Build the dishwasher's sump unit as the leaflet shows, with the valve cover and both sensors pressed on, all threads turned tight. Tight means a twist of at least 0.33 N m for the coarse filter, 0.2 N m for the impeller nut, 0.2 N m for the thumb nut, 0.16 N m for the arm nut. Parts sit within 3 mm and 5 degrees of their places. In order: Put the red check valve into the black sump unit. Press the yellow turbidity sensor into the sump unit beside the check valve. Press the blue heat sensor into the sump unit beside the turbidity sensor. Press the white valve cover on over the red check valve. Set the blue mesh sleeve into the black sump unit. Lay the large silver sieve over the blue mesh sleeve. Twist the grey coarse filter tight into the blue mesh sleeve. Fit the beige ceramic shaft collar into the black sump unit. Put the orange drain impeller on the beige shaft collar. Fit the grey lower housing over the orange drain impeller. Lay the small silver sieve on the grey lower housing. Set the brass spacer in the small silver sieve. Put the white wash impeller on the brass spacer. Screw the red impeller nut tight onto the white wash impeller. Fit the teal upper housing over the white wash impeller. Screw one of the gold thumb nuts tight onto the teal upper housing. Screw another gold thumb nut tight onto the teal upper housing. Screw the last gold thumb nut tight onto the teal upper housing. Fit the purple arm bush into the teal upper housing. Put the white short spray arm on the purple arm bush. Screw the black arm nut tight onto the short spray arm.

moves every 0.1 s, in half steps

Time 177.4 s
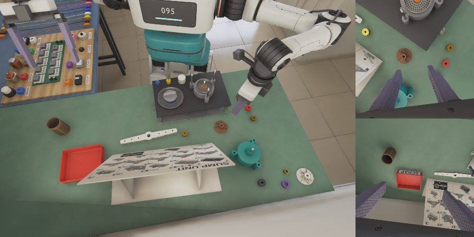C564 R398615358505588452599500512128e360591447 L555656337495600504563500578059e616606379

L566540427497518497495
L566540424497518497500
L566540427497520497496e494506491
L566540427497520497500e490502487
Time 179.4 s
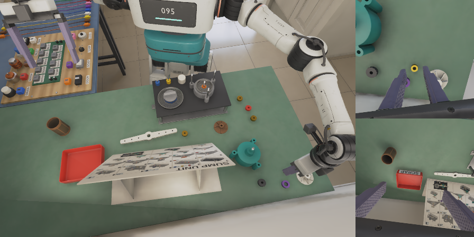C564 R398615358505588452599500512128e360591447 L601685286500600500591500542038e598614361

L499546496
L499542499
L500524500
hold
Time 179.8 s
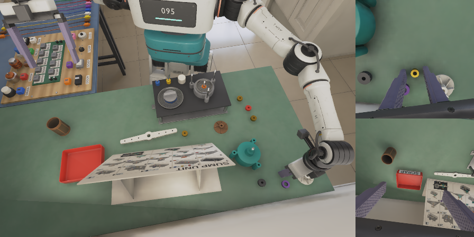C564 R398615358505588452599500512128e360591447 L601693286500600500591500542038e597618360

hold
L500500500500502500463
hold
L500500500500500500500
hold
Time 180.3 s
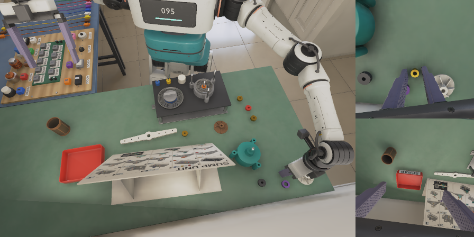C564 R398615358505588452599500512128e360591447 L601693286500600500591500541021e597618360

hold
hold
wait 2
L496480507500496500500
L486462517500492500500
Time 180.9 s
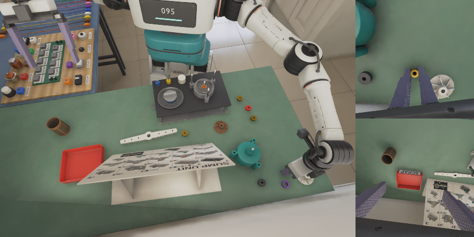C564 R398615358505588452599500512128e360591447 L601692286500600500591500542017e598617361

L469452534500486500500
L453452552500478500500
L443454565501472501500
L437458570501470501500
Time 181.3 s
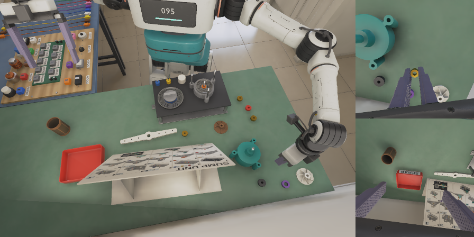C564 R398615358505588452599500512128e360591447 L591681296501600499583500556017e609613370

Re500500500 L434460573501468501500e534482537
L433462574503468503500e527482533
L433464574503468503500
L434464573503468503500
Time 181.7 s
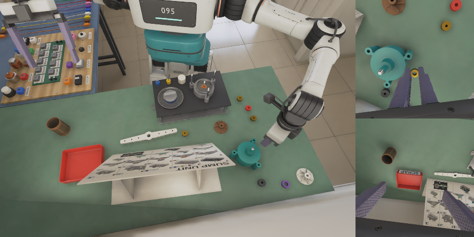C564 R398615358505588452599500512128e360591447 L577673312501600499567500574017e615610377

L434462573501468501500
L434462573503468500500
L434462573503468500500
L433462572501468501500
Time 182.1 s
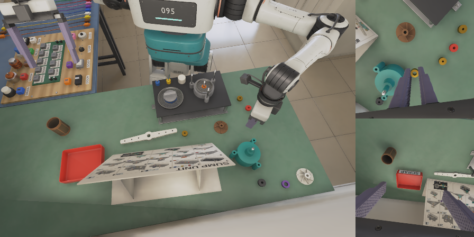C564 R398615358505588452599500511128e360591447 L563665328501600499548500588017e617608380

L432462573503468503500
L434462573503468503500
L434462573501468501500e486478483
L433460572501468501500e476468476
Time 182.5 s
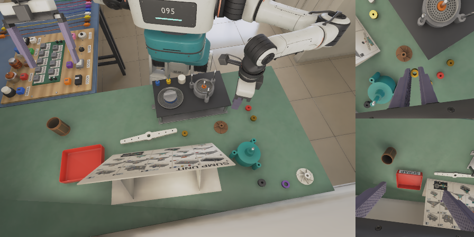C564 R398615358505588452599500512128e360591447 L549656344500600499525501597017e615604377

L432462573503468500500
L432462573503468500500
L432464573501468501500
L434472573501468501500
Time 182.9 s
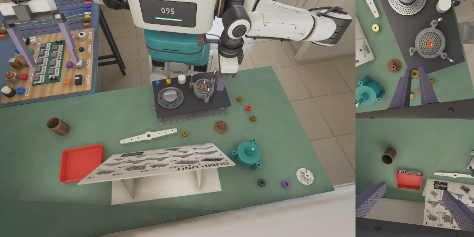C564 R398615358505588452599500511128e360591447 L535648360501600499501501600017e607597370

L440498565503470503500
L449524553503476503500
L469536534501486501500
L487536513
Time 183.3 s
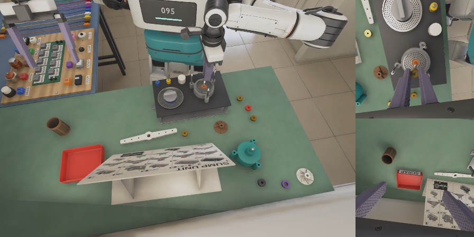C564 R398615358505588452599500511128e360591447 L525652371501600499484501599017e598594364

L496522501
L500508500
hold
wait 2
L500502500
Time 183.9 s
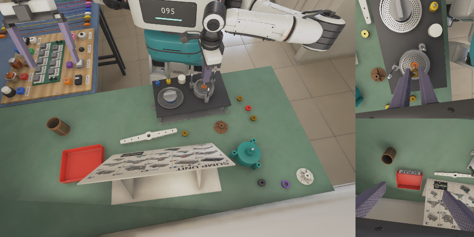C564 R398615358505588452599500512128e360591447 L524655372500600500484500599017e598595363

L500506500
L501510499
L500512497e501500501
L499512499
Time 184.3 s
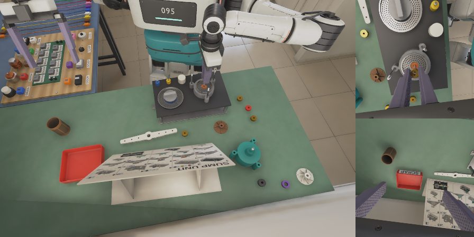C564 R398615358505588452599500512128e360591447 L524656371500600500484500599017e599596363

L499510501
L500512500
L500512500
L500510500
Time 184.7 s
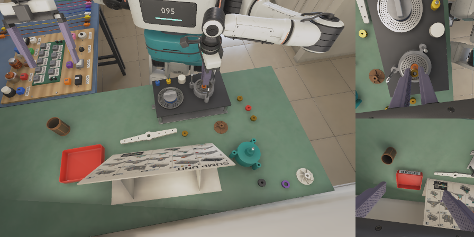C564 R398615358505588452599500511128e360591447 L524659371500600500484500599017e598597363

L500508500
L501504499
L501502499
hold
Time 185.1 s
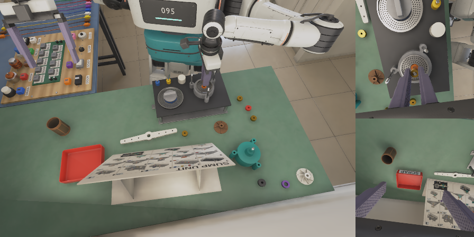C564 R398615358505588452599500512128e360591447 L524660371500600500484500599017e599597363

L503502500
L501504501
L500504503
hold
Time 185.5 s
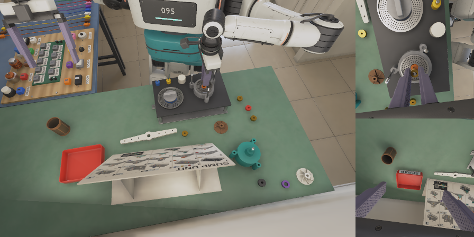C564 R398615358505588452599500512128e360591447 L524660371500600499483501599017e599597363

L499504501
L497506500
L497508500
L500514500
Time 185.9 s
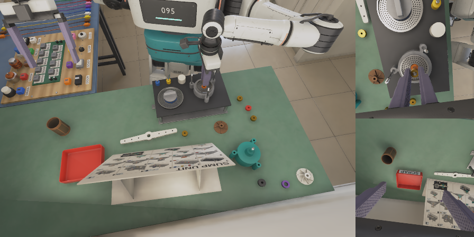C564 R398615358505588452599500512128e360591447 L524660371501600500484500599017e598597363

L500518500
L499500499
hold
hold
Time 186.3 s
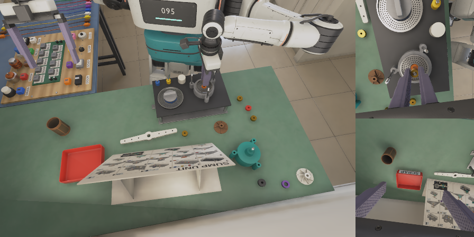C564 R398615358505588452599500511128e360591447 L524660371500600500484500599017e598597363

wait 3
L497500500
L497498500
hold
L497500500
L497502500
L499502499
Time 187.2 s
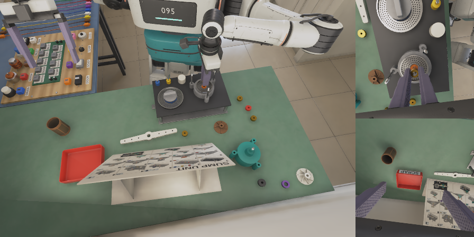C564 R398615358505588452599500512128e360591447 L524660372501600500484500599017e598597362

hold
L500502497
L501504499
L500504500
L499504501
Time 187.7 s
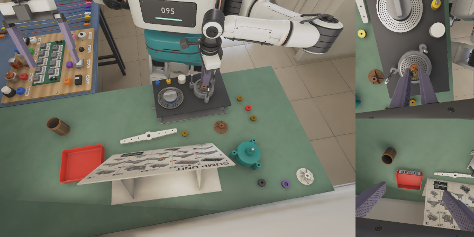C564 R398615358505588452599500512128e360591447 L524660372500600500484500599017e598597363

hold
L496506501
hold
L496508499
L497512500
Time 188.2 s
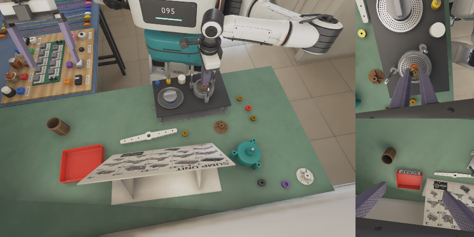C564 R398615358505588452599500512128e360591447 L524660372501600499484501599017e598597362

L497516500
L499500499500500500500
hold
hold
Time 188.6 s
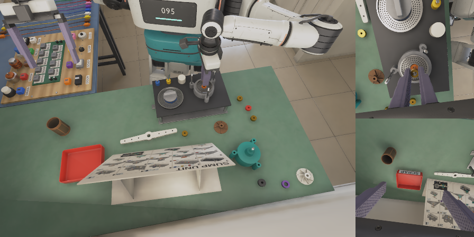C564 R398615358505588452599500511128e360591447 L524660372501600500484500599017e598597362

hold
L496500499
hold
L496500499500500503500
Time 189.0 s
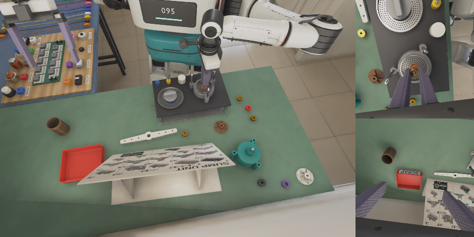C564 R398615358505588452599500512128e360591447 L524660372501600500484501599017e597597362

hold
L496498499
L496500499
hold
L496502499
L496502496
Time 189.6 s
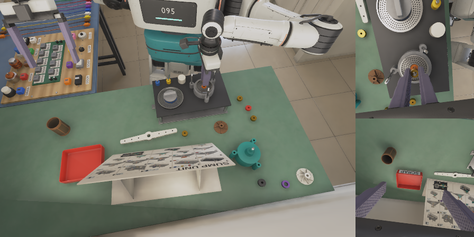C564 R398615358505588452599500512128e360591447 L524660372501600500484500599017e598597362

L497502497
L499502499
L500502500
L499502501
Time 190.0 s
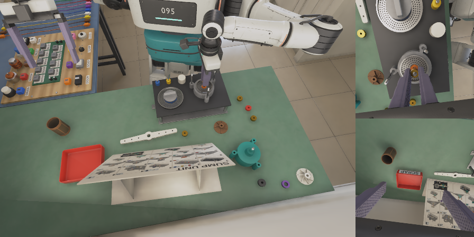C564 R398615358505588452599500511128e360591447 L524661372500600500484500599017e598598363

L497500503
L494500503
L493500501
L493502499
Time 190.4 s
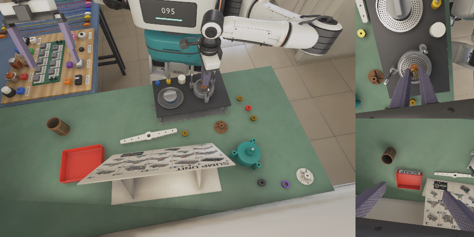C564 R398615358505588452599500512128e360591447 L524661372501600499483501599017e598598362

L493506499
L494510500
L494512500
L496512501
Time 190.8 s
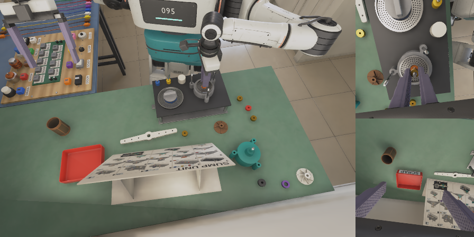C564 R398615358505588452599500512128e360591447 L524662372501600500484501599017e598599362

L494512500
L494512500
L494512500
L494512500
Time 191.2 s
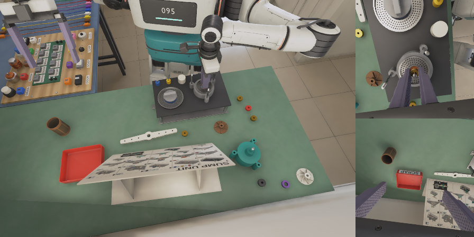C564 R398615358505588452599500512128e360591447 L524665372501600500484501599017e598600362

L494512500
L494512500
L494512500
hold
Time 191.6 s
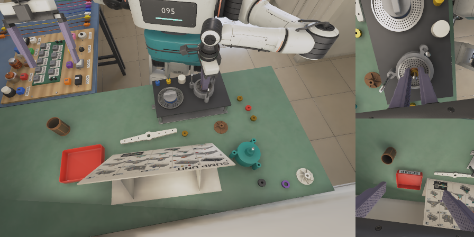C564 R398615358505588452599500512128e360591447 L524667372501600500484501599017e598601362

hold
L500500500500500500500
hold
hold
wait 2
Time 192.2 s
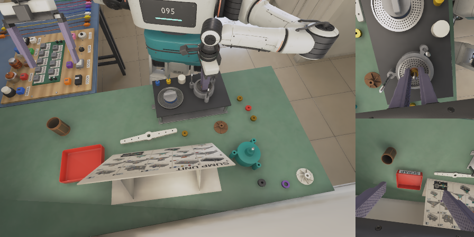C564 R398615358505588452599500511128e360591447 L524667372501600499484501599017e598601362

L499500499500500500511
hold
hold
L500500500
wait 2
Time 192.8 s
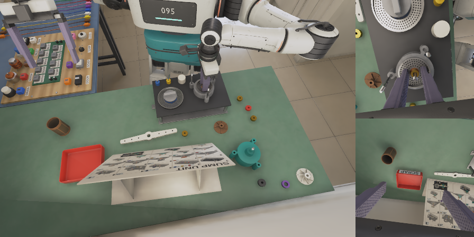C564 R398615358505588452599500512128e360591447 L524667371501600499484501599028e598601362

L499480501501500501500
L497456500
L500432500
L504414496
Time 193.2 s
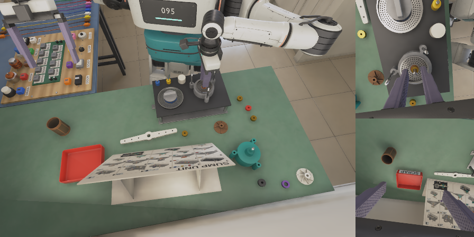C564 R398615358505588452599500512128e360591447 L524658371500600500484500599028e598597362

L517412483500506497500
L536422468501512496500
L557458450501518496500
L571496435501522496503e551522537
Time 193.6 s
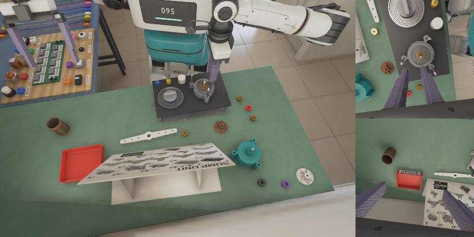C564 R398615358505588452599500512128e360591447 L531642365502600500492500600028e603594367

L577520430500522497500
L576530428499522496500
L574534430499524493500
L574534430497524494504
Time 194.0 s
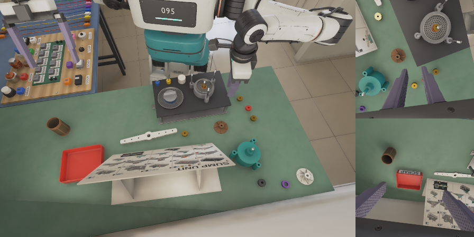C564 R398615358505588452599500512128e360591447 L547648349504600500509499600031e612601375

L574536430497524494500
L574536430497522494500
L573536428497522494500
L574534427497524494500
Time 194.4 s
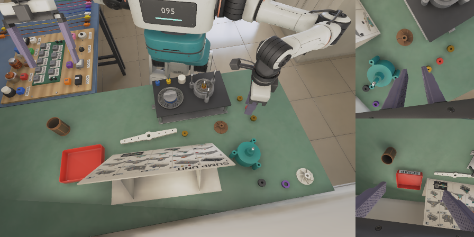C564 R398615358505588452599500512128e360591447 L563655334507600499526499597032e616606380

L576534428497524494503
L576534428496524496500
L573536428496524496500e501506501
L573536428496524496500e499502499
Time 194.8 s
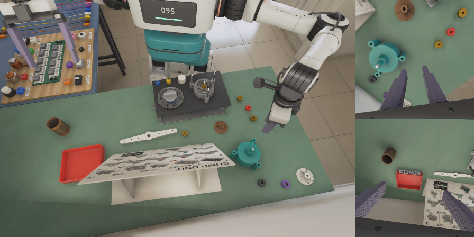C564 R398615358505588452599500512128e360591447 L580662319509600496543499590035e618608381

L574534427496524496500
L573534426496524496500
L573534426496524496500
L573534426496522496503
